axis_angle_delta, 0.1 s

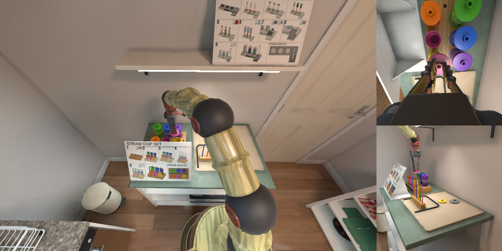R 629 297 225, 0 -1 -100, 100 -4 0, 15. Base. Camera 58 196 916, 67 0 -75, 1 -100 0

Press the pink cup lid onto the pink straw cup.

position: -2.7 4.8 -2.1; rotation: 0.84 0.54 0.07 0.4; gripper: 0.0
base: 0.0 0.0 0.0
